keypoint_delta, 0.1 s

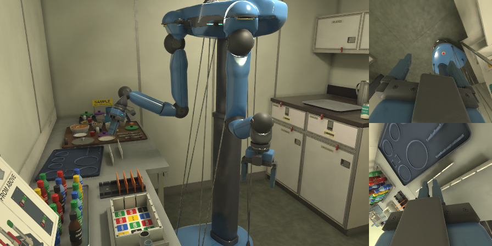R -389 439 1426, -30 88 -36, 18 43 89, 13. L 269 485 956, 0 100 0, -88 0 47, 94. Base. Camera 1445, 0 26 96, 100 1 0

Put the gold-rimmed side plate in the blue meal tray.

R486518560482491499492495493 L500500500 B500500500
